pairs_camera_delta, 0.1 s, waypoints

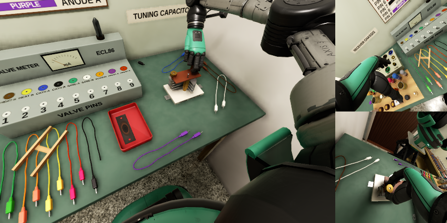R 110 -188 583, -8 57 82, 7 82 -57, 22, tips 15 28 125, 24 65 125, 6 64 125, -10 40 66, -21 39 60. L -466 111 114, -7 58 81, 46 74 -49, 96, tips 15 12 123, 21 -106 124, 4 -106 125, -13 -107 122, -28 -104 102. Base. Head -28 47. Camera 1261, 7 -58 -81

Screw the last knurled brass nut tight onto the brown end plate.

R: position x=+1 y=+0 z=+0 rotation rx=+0.3 ry=-0.8 rz=-2.2 grip=-2 thumb thumb_x=+0 thumb_y=+1 thumb_z=+0 index index_x=+0 index_y=-1 index_z=+0 middle middle_x=+0 middle_y=-1 middle_z=+0 ring ring_x=+0 ring_y=-1 ring_z=-1 little little_x=+0 little_y=+0 little_z=-1 | L: position x=+0 y=+0 z=+0 | base forward=+0 left=+0 turn_left=+0.0
